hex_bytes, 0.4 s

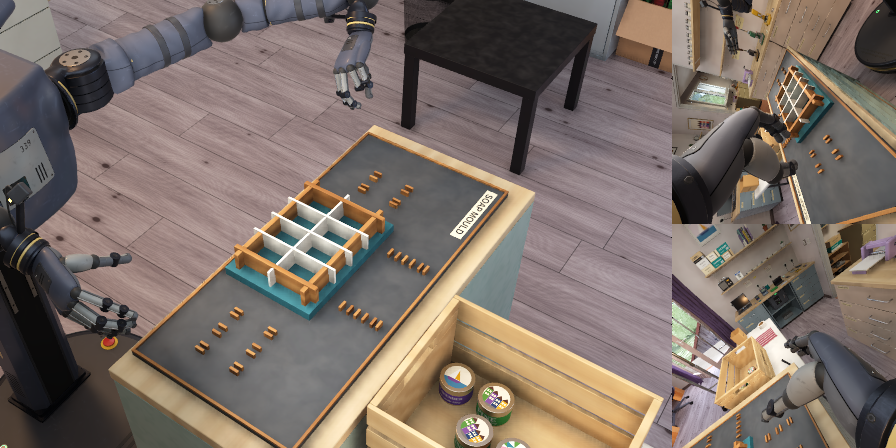R -329 948 828, 88 41 23, 22 6 -97, 96, tips 15 -12 123, 21 106 124, 4 106 125, -13 107 122, -28 104 102. L 42 1063 1464, 35 88 -33, 60 6 79, 36, tips 15 -22 124, 23 -72 125, 6 -72 125, -10 -40 66, -21 -39 60. Camera 1273, -1 70 71, 100 1 0

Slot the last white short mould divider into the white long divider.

80080080080080080000080080080080080080080080080080080080080080080080080D7FD800800800A0F800800800800800800800800800800800800800800800
